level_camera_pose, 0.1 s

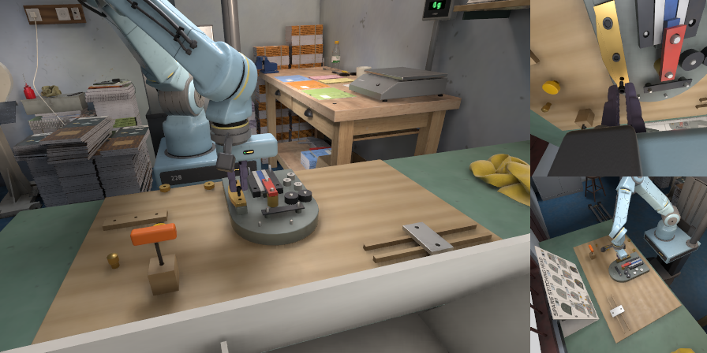R -65 255 489, 0 100 0, 97 0 22, 9. Camera 349, -2 44 90, 100 4 0
R484564372500600500597500522009

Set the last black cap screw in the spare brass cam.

R484564372500600500598500522000
